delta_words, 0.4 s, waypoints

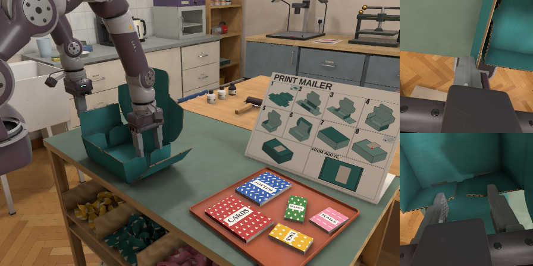R -162 439 866, 2 100 2, 73 -3 68, 58. L -409 379 1018, 1 100 0, 70 0 -71, 0. Base. Camera 524, -1 41 91, 100 2 0

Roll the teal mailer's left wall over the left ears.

R right 1 down 7 tipleft 1 open 1 L right 27 down 6 near 26 tipnear 2 tipleft 2 open 15 B500500500
